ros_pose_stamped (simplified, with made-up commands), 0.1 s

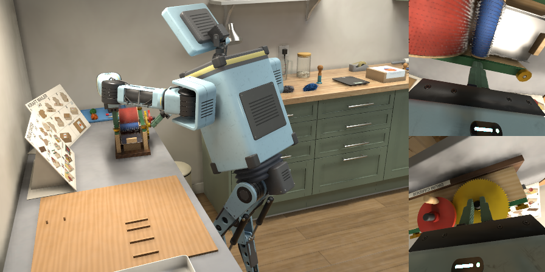R 503 64 930, 38 64 -66, -81 58 9, 15. L 615 219 963, 1 0 -100, -81 59 -1, 0. Base. Camera -1038 1351 1620, 63 -69 -36, -74 -67 -4
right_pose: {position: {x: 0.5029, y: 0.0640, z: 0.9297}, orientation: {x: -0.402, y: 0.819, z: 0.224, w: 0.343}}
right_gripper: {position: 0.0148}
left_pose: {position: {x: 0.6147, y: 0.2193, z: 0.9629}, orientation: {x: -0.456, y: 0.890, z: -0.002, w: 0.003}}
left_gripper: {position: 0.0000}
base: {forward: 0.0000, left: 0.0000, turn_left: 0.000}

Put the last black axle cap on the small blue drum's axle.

right_pose: {position: {x: 0.5062, y: 0.0670, z: 0.9299}, orientation: {x: -0.402, y: 0.818, z: 0.225, w: 0.344}}
right_gripper: {position: 0.0000}
left_pose: {position: {x: 0.6146, y: 0.2193, z: 0.9529}, orientation: {x: -0.455, y: 0.890, z: 0.000, w: 0.001}}
left_gripper: {position: 0.0003}
base: {forward: 0.0001, left: 0.0000, turn_left: 0.000}
